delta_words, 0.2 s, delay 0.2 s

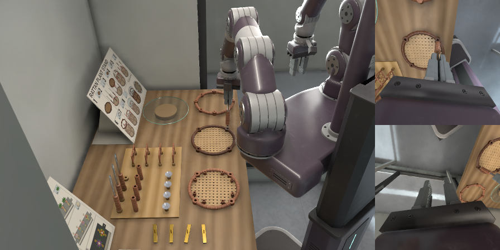R 395 701 1160, -1 100 0, -95 0 -30, 30. L 130 840 1174, 0 100 -1, 98 0 -20, 7. Base. Camera 1010, -3 63 77, 100 5 0

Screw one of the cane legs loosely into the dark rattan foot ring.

R right 0 tipaway 0 L right 1 down 23 away 4 close 7 B500500500
